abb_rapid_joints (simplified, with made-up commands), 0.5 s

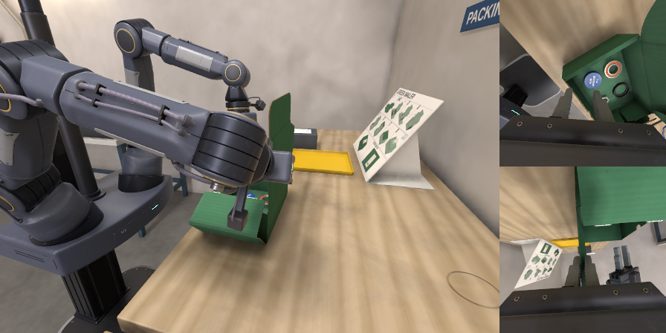R joints -5 48 -12 56 49 83 77, 614 -70 161, 0 87 -50, -100 0 0, 6. L joints -59 37 -63 91 25 67 47, 483 108 122, 9 -18 -98, 82 -55 17, 35. Torso joints 430. Base. Camera 719 -500 359, -30 87 -38, 95 32 -2
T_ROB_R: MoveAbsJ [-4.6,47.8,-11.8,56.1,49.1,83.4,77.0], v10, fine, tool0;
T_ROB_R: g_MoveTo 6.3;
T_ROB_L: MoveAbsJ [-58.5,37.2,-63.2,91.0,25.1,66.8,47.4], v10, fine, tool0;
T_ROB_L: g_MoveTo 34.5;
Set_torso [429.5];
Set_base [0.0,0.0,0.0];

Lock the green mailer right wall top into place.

T_ROB_R: MoveAbsJ [-4.7,47.7,-11.8,56.4,49.1,83.0,77.1], v10, fine, tool0;
T_ROB_R: g_MoveTo 0.0;
T_ROB_L: MoveAbsJ [-61.7,35.0,-62.1,93.1,15.8,59.1,33.6], v40, fine, tool0;
